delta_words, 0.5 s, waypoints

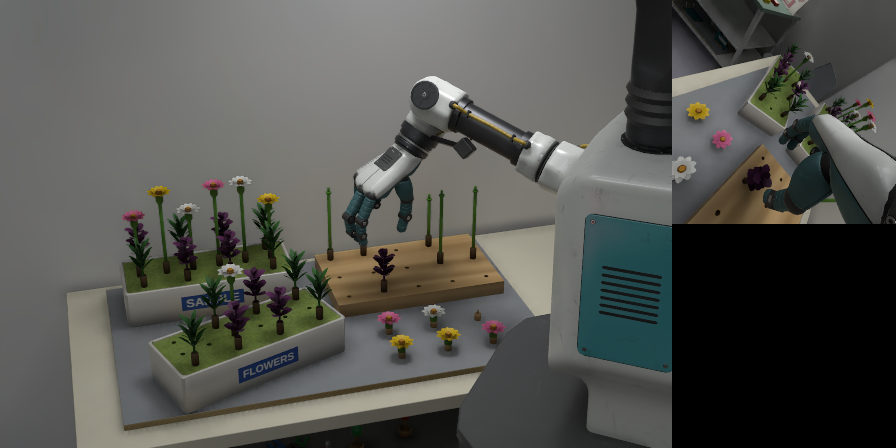R 54 835 1600, -6 100 6, -87 -2 -50, 62, tips 15 8 124, 24 86 125, 7 86 125, -10 40 66, -21 39 60. Base. Camera 989, -1 46 89, 100 2 0

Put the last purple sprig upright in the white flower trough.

R right 4 down 18 away 8 tipnear 4 cw 3 tipright 3 open 1t500500500i500500500m500500500r500500499l500500500 B500499500
